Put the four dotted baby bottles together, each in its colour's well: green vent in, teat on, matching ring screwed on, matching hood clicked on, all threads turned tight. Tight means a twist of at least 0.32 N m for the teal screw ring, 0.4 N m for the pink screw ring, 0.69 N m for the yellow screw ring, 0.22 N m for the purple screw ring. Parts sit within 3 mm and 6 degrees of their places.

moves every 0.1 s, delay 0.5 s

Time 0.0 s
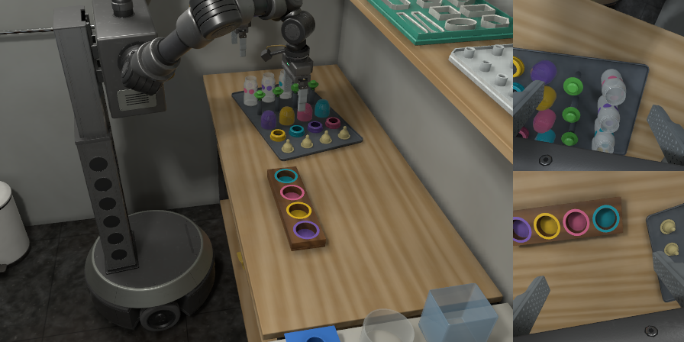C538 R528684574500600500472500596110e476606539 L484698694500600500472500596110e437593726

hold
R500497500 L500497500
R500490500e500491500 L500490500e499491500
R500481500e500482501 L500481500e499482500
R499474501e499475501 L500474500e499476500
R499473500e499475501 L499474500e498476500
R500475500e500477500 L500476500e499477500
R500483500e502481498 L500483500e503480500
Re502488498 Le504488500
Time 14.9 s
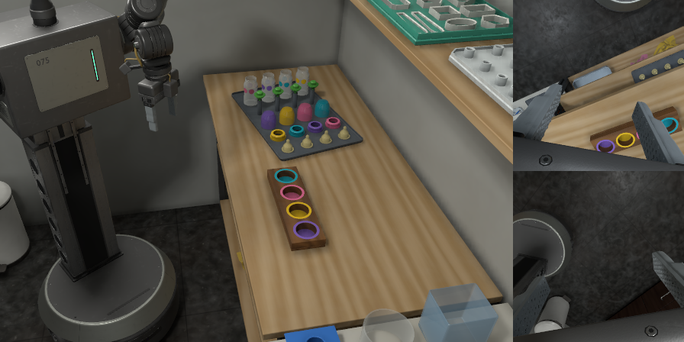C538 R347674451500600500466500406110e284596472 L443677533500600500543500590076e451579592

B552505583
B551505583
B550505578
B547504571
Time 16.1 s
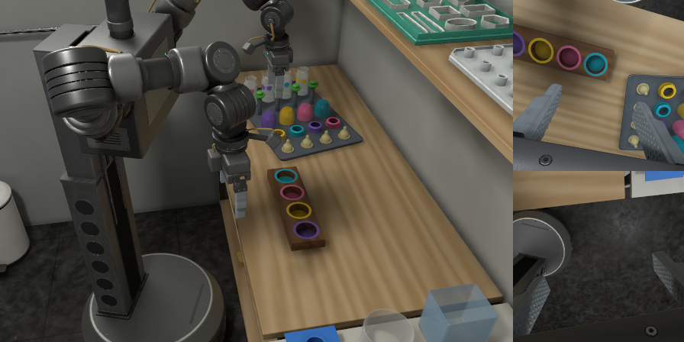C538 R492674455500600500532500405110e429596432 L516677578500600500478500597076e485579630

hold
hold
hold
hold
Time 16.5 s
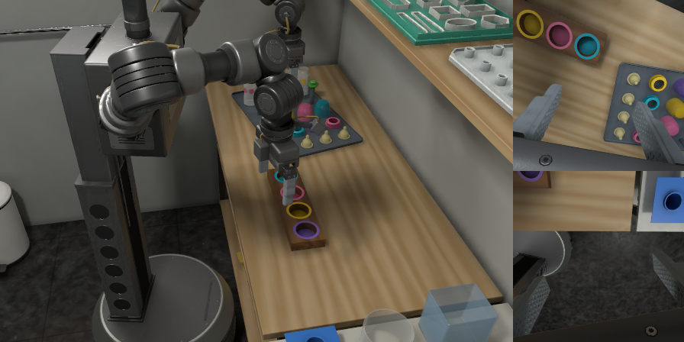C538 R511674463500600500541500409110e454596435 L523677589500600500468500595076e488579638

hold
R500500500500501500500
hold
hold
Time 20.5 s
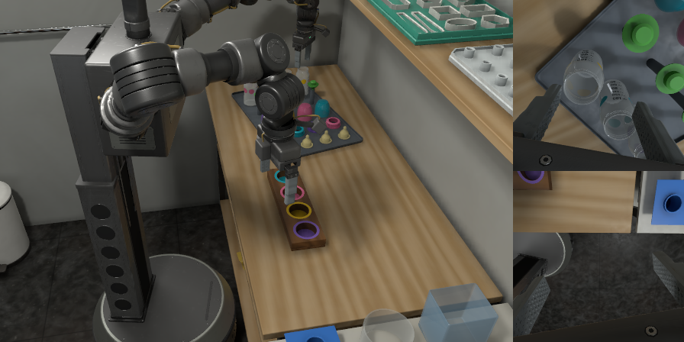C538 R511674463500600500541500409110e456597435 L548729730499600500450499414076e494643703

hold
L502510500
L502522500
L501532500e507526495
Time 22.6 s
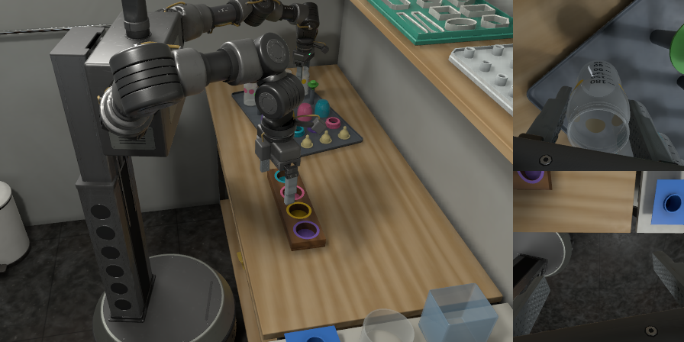C538 R511674463500600500541500409110e456596435 L549748733500600500452500412056e500660697

L500476500
L500460500
L499452499
L499447497
L499450493
L498459483
L496471471
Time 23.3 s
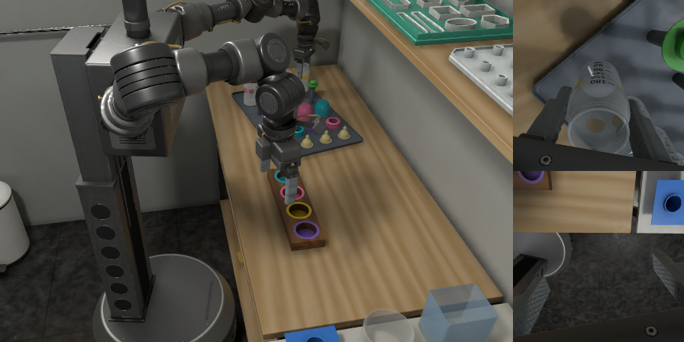C538 R511674463500600500541500409110e456596435 L550742734500600500452500412056e500657698

L494481457
L493489448500500500500e481484514
L493495443e487489509
L493499440e494491503
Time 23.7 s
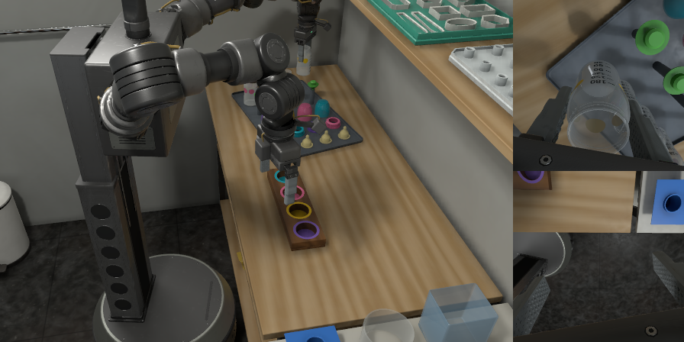C538 R511674463500600500541500409110e456596435 L549722732500600500452500412056e497644700

L493502439e499491498
L493504441e504492494
L492506440
L492506441
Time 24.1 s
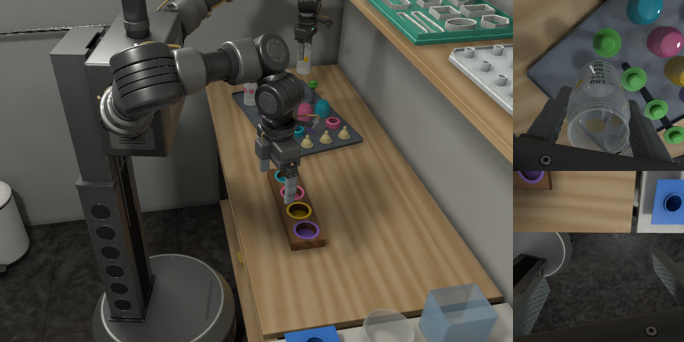C538 R511674463500600500541500409110e456596435 L548715715500600501452501412056e490636705

L492507441
L493507440
L493507441
L493508441
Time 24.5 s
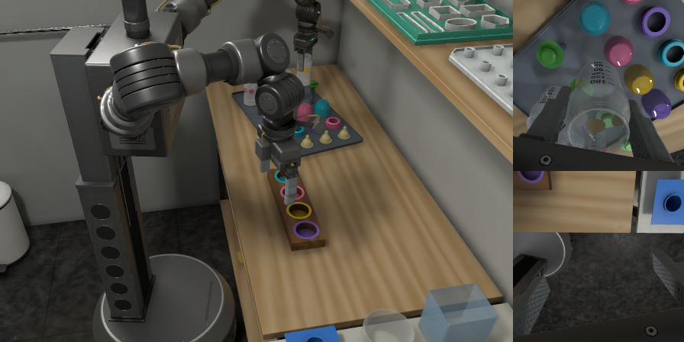C538 R511674463500600500541500409110e456596435 L546716691500600501452501412056e488632705

L493508442e523494469
L493508442e523489464
L492507442e523492462
L492507441e523499461
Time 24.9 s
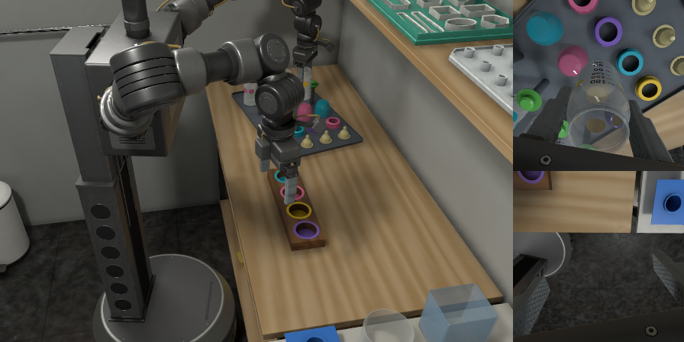C538 R511674463500600500541500409110e456596435 L544718667500600501452501412056e494632700

L493507442
L493508442
L493509442
L493509442
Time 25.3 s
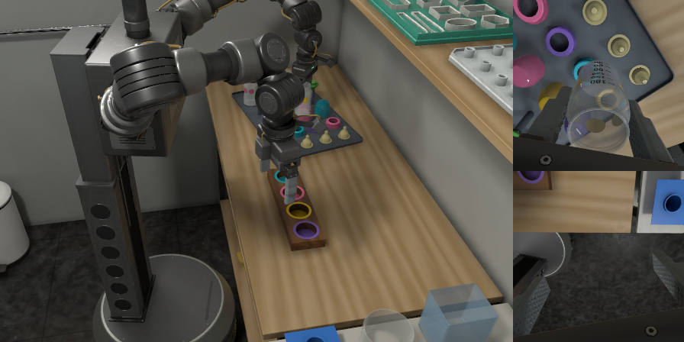C538 R511674463500600500541500409110e456596435 L542722644500600501452500412056e504630689

L493508442
L493508443e512504449
L492508442
L492509443
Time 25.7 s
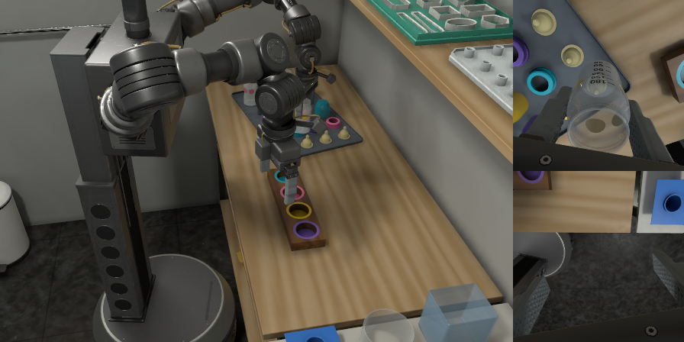C538 R511674463500600500541500409110e456596435 L540725621500600500452500412056e514631673

L493508442
L493509441
L493509442
L493509443
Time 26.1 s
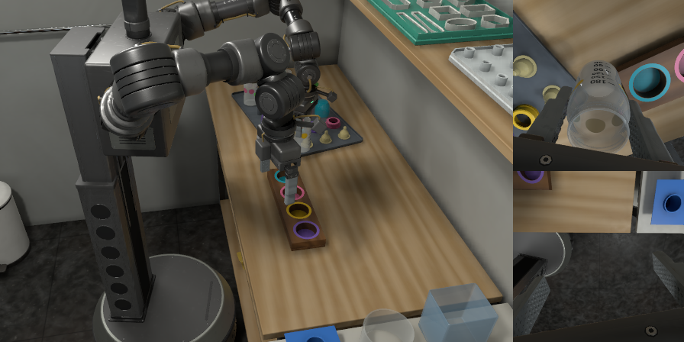C538 R511674463500600500541500409110e456596435 L538728598500600500452500412056e521634653

L493508443
L493508444
L493508447
L493508453
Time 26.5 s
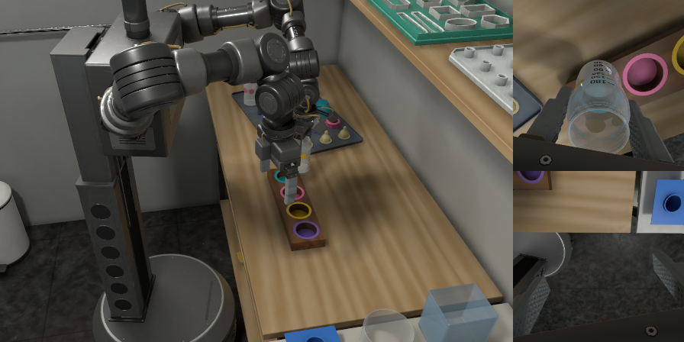C538 R511674463500600500541500409110e456596435 L536732571500600500452500412056e524639626

L496505465
L497503476
L499501488
hold
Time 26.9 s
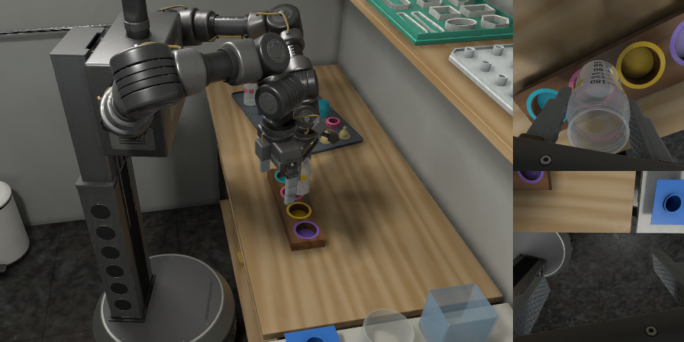C538 R511674463500600500541500409110e456596435 L534736548499600500452500412056e519644603

hold
hold
hold
L499507500
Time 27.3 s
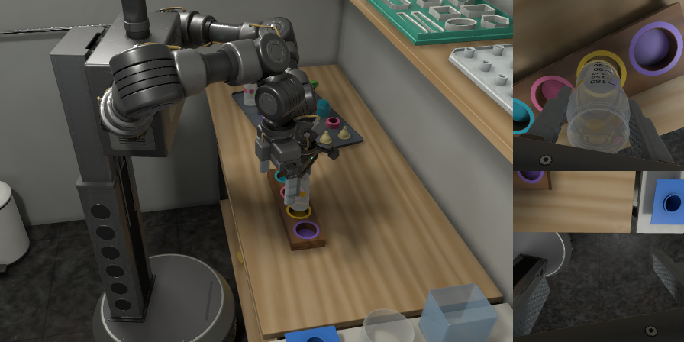C538 R511674463500600500541500409110e456597435 L533737538500600500452500412056e516646593

L499513500
L500517500
L501517500
L500516500
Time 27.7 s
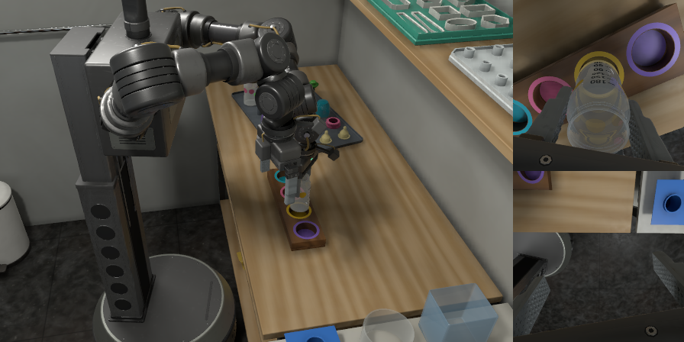C538 R511674463500600500541500409110e456597435 L533737538500600500452500412056e515646592

L500513500
L500508501
L500503501500500500512
hold
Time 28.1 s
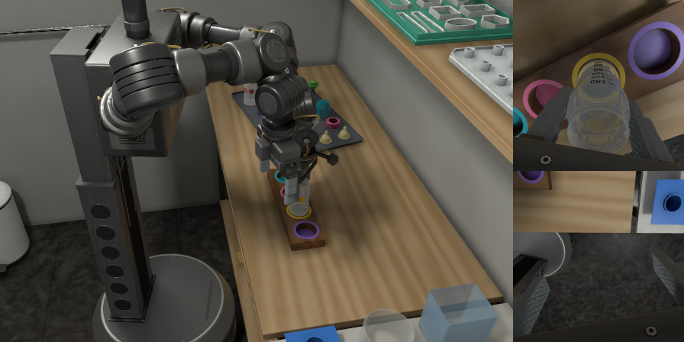C538 R511674463500600500541500409110e456597435 L533742537500600500452500412056e515649591

hold
hold
hold
hold
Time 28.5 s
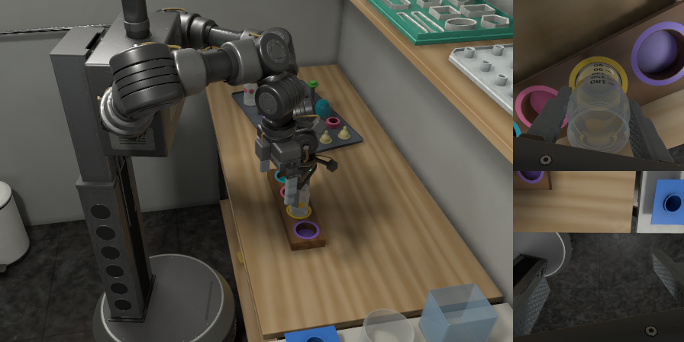C538 R511674463500600500541500409110e456597435 L533747537500600500452500412056e515653590

L500488500
L500476500500500500508
L500465501
L499462503
L500469512e504473514
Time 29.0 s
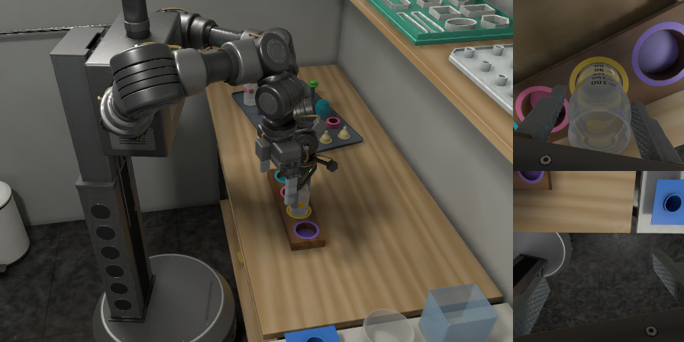C538 R511674463500600500541500409110e456597435 L533747537500600500452500412068e515653591

L501479523
L502488539
L502492551
L501496558
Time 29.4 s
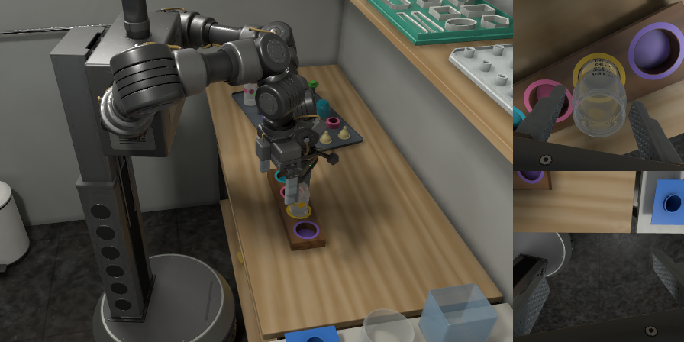C538 R511674463500600500541500409110e456597435 L533739537500600500452500412072e515647592

L501497560
L502498561500499500500
L502499561
L501500561
